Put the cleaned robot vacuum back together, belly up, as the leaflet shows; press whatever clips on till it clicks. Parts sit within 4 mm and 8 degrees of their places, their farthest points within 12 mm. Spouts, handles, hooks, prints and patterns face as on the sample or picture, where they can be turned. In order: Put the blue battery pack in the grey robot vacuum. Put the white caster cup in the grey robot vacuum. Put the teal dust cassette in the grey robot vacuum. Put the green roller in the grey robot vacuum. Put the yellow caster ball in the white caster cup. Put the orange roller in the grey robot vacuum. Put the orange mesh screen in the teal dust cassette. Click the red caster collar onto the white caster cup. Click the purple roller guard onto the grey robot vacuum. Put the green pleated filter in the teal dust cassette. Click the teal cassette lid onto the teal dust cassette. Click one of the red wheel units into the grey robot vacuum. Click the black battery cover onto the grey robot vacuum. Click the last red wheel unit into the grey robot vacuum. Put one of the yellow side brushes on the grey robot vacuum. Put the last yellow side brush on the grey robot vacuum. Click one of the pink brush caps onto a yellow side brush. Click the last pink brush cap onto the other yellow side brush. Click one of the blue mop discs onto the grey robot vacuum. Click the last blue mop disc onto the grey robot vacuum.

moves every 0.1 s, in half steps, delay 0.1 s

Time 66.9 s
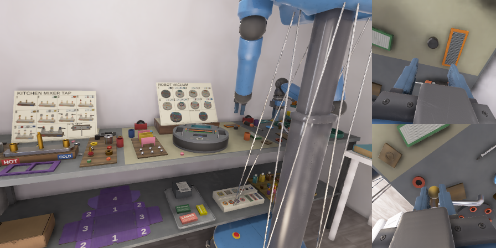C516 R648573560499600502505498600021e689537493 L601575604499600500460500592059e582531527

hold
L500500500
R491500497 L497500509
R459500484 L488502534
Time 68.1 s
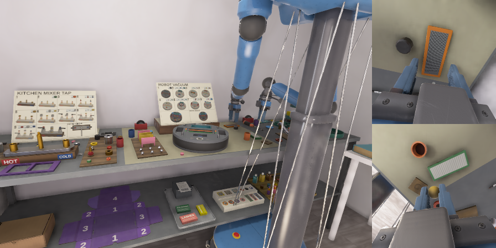C516 R621573548494600503505497600021e690540510 L595594618500600499459501591059e581521541

R500500500
L500500500
hold
hold
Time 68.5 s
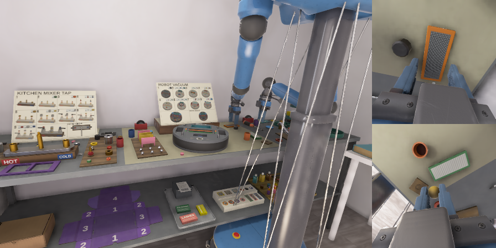C516 R621573548494600503506497600021e690540510 L596597618500600500459500591059e581521541

hold
R502500501
hold
hold
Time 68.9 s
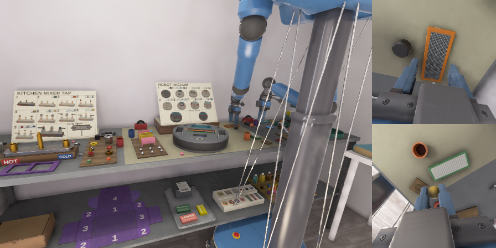C516 R621573548494600503506497600021e690540510 L595597618500600500459500591059e581521541

hold
L501512503
L501524504
L501526503
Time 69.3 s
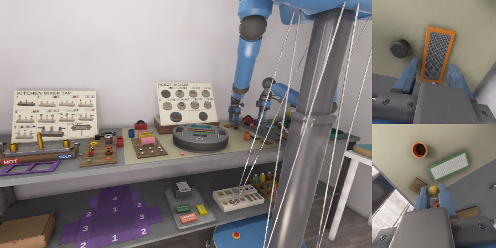C516 R621573548494600503506497600021e690540510 L596599618500600500459500591059e582521542

L500522500
L500512500
L500504500
hold
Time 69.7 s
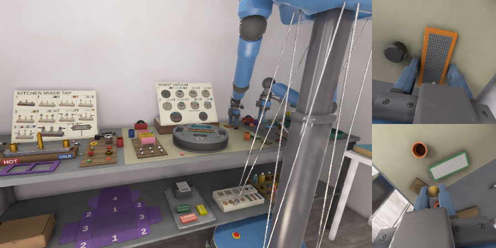C516 R621573548494600503506497600021e690540510 L596603619500600500459500591059e582519544

L501500498499498502484
hold
L500498500500500500500
hold
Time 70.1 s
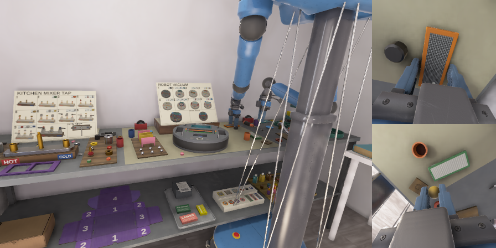C516 R621573548494600503506497600021e690540509 L596603618500600500459500591050e582518544

hold
hold
L500500500500500500493
L500500500500500500504
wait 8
L502500501
hold
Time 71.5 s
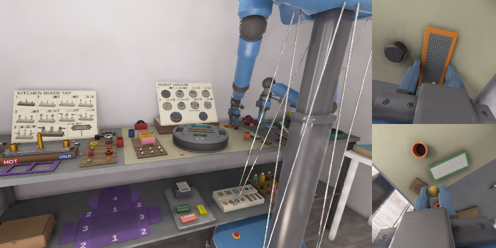C516 R621573548494600503506497600021e690540509 L596603618500600500459500591049e582518544

hold
hold
L500468500
L500432500
L499410497
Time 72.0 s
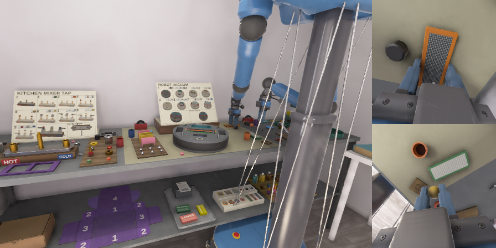C516 R621573548494600503506497600021e690540509 L596598619500600500459500591049e582521542

L498400495500504500500
L491402478500514500500
L484414456500524500500
L473440431498530499500
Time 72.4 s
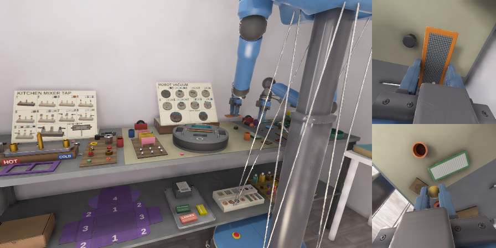C516 R621573548494600503506497600021e690540509 L595580617500600501463499593049e581524538

L465462413500530500500
L464474409508530501500
L466478414517528500500
L466480414519528500500
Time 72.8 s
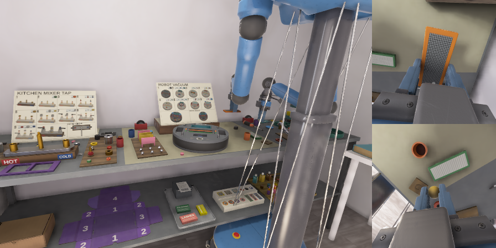C516 R621573548494600503506497600021e690540509 L588570600501600504485496599049e577534522

L466480414518528502500
L469482424514526503500
L476486441509520503500
L486492468
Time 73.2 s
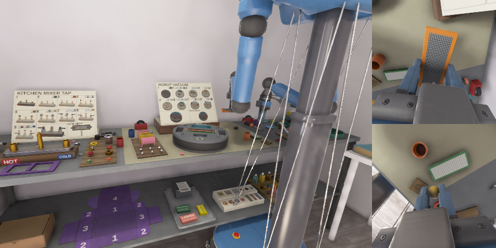C516 R621573548494600503506497600021e690540509 L582565582502598518505482598049e573541500

L495498490502504501500
hold
hold
hold
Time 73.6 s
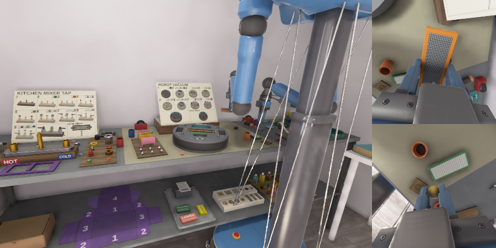C516 R621573548494600503506497600021e690540510 L580564578502598520510480597049e572542495

B499503500
B498508500
B498515500
B497521500
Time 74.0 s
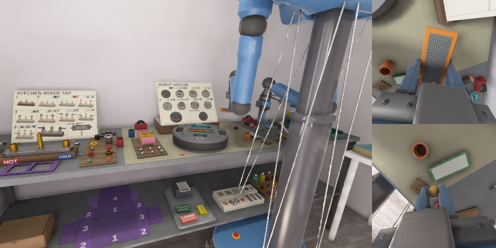C516 R620573548494600503506497600021e689540509 L579564578502598520510480597049e571542494

B495526500
B494531500
B494536500
B493540500
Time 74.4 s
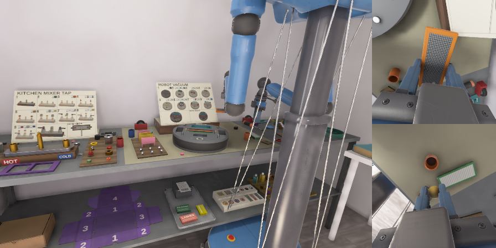C516 R610573542494600503506497600021e679540503 L569564572502598520510480597049e561542489

B492543500
B492547500
B492550500
B491552500
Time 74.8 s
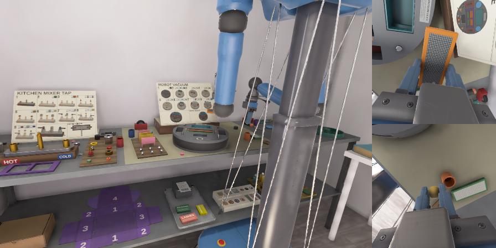C516 R593573533494600503506497600021e662540494 L552564563502598520510480597049e544542479

B490554500
B490555500
B490555500
B490554500
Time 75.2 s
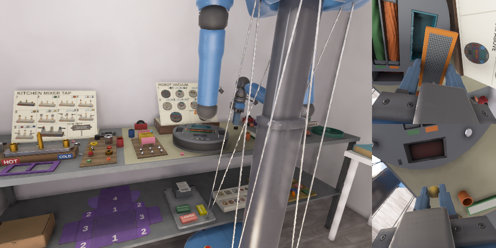C516 R572573521494600503506497600021e641540482 L531564551502598520510480597049e523542468

B491553500
B491552500
B491550500
B492547500
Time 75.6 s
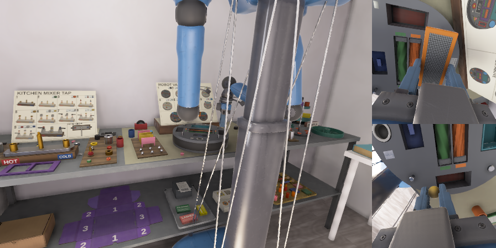C516 R551573509494600503506497600021e621540470 L510564539502598520510480597049e502542456

B493543500
B493539500
B493535500
B495530501
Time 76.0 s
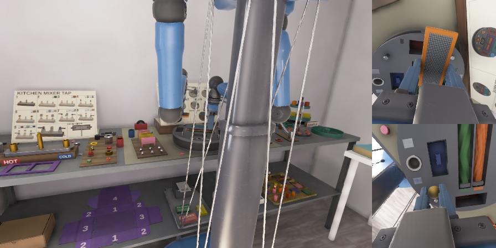C516 R533573499494600503506497600021e603540461 L492564529503598520510480597049e485542446

B496524501
B497519500
B497514499
B499508500
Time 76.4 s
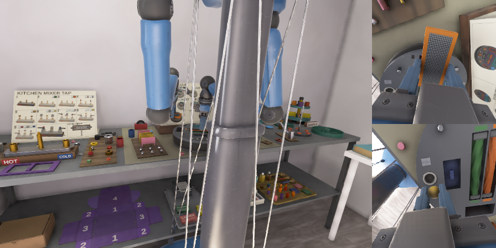C516 R523573494494600503505497600021e593540455 L482564524503598520510480597049e475542441

hold
hold
hold
hold
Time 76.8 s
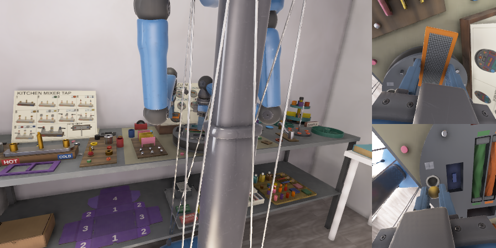C516 R522573493494600503505497600021e592540454 L481564523502598520510480597049e473542440

hold
hold
R499512497498500495500
R499526496496500492500
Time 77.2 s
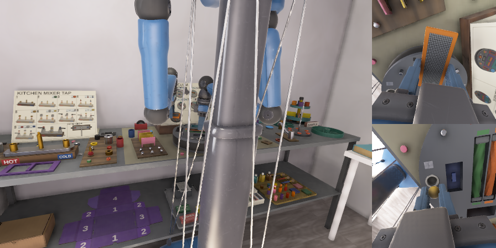C516 R522573493495600503505497600021e591540455 L481564523502598520510480597049e473542440

R499528496496500492500
R501522498498498495500
R501512498499498497500
R501504498
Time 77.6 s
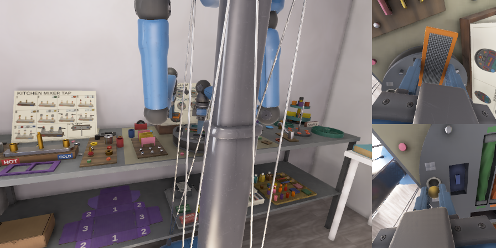C516 R522579492499600501505500600021e590541456 L481564523502598520510480597049e473542440

hold
hold
R502516501498500499500
R504530501
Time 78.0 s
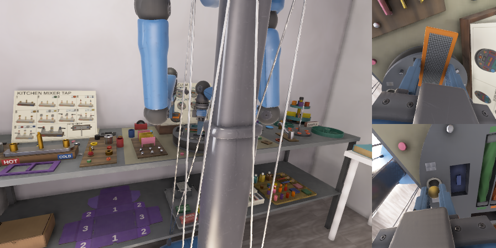C516 R522579492500600500505500600021e590540455 L481564523502598520510480597049e473542440

R504532501
R502526501
R500514500
hold
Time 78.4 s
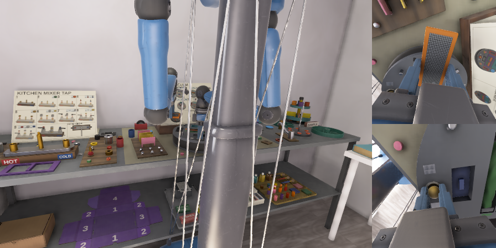C516 R522586492500600499505501600021e591540455 L481564523502598520510480597049e473542440

hold
R500500500501500498510
R500500500501500498507
hold
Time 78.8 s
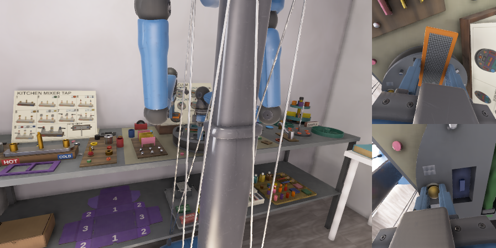C516 R522586492501600500505500600021e591540455 L481564523502598520510480597049e473542440

hold
hold
hold
hold
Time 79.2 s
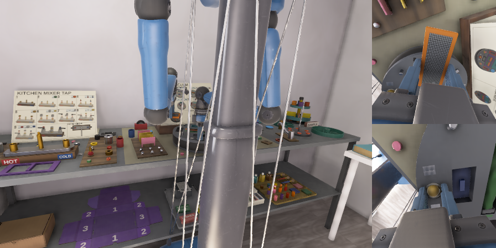C516 R522586492501600500505500600028e591540455 L481564523502598520510480597049e473542440

hold
R500480500 L522506527496500501500
R502460501499500502523 L544512556490500499500
R511446510502500505500 L560514572485500499500
R527444520506500508500 L568516577483500500500
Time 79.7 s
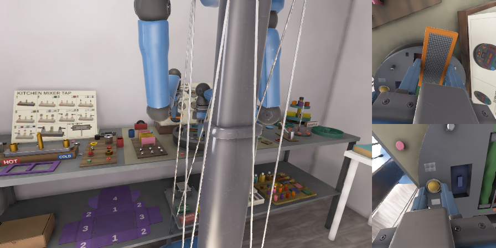C516 R523580492500600500505500600028e591540455 L487566530503599515510485598049e475540447

R553464536 L578518568482500502500
R578486549501500498500 L586518556482500504500
R590498553 L594516539489500502500
R591500555501500496500 L601516527496498501500
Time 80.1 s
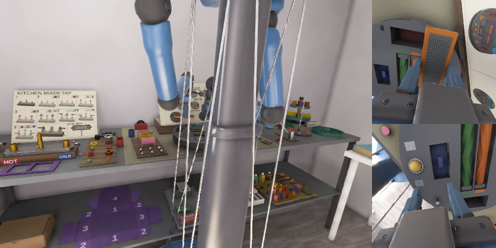C516 R536574501497600502505498600051e592539448 L505570545500600501510499600049e483533468

R593502556 L603518515
R591502555501500496500 L599522509
R590502557503500497500 L573536504
R591502560 L542544502
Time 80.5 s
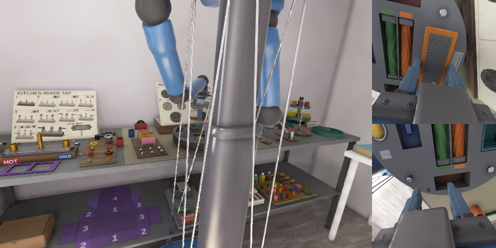C516 R556574513498600502505498600051e584539440 L526575548499600499509501600049e493526476

R593502556504500495500 L516532502
R593500554506500496500
R597500551504500495500
R599500545504500495500
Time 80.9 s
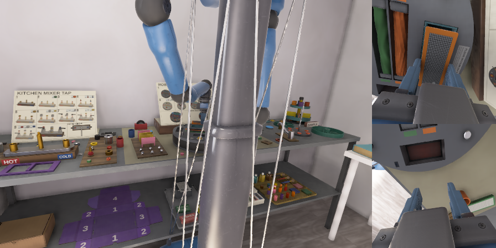C516 R576574525499600505505495600051e574540445 L530580548500600500509500600049e495525476

R601500540504500495500
R604502536
R605502533499502496500
R605500528
